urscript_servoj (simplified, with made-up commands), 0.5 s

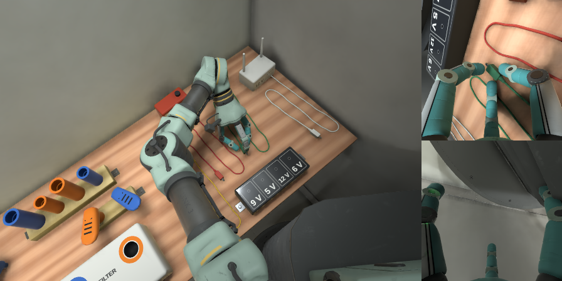R joints -32 7 -10 70 8 -36 4, 46 -231 372, 12 0 -99, 94 32 11, 142, tips 0 -82 147, 71 41 147, -71 41 147. L joints 63 30 -72 64 -131 138 64, 445 199 804, -62 -25 -75, 2 94 -33, 26, tips 0 21 147, 18 -10 146, -18 -10 146. Torso joints 345. Camera 130 240 1539, 42 7 -90, -9 -99 -11
right: servoj([-0.5593, 0.1284, -0.1706, 1.2286, 0.1401, -0.6219, 0.0640])
right: rq_move(0)
right: set_thumb([0.000, -0.082, 0.147])
right: set_index([0.071, 0.041, 0.147])
right: set_middle([-0.071, 0.041, 0.147])
left: servoj([1.0995, 0.5245, -1.2530, 1.1090, -2.2869, 2.4057, 1.1235])
left: rq_move(209)
left: set_thumb([0.000, 0.021, 0.147])
left: set_index([0.018, -0.010, 0.146])
left: set_middle([-0.018, -0.010, 0.146])
set_torso([0.345])

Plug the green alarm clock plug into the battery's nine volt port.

right: servoj([-0.5589, 0.1285, -0.1707, 1.2289, 0.1410, -0.6234, 0.0641])
left: servoj([1.0804, 0.5180, -1.2528, 1.0992, -2.2848, 2.3918, 1.1250])
left: rq_move(217)
left: set_thumb([0.000, 0.016, 0.147])
left: set_index([0.014, -0.008, 0.146])
left: set_middle([-0.014, -0.009, 0.146])
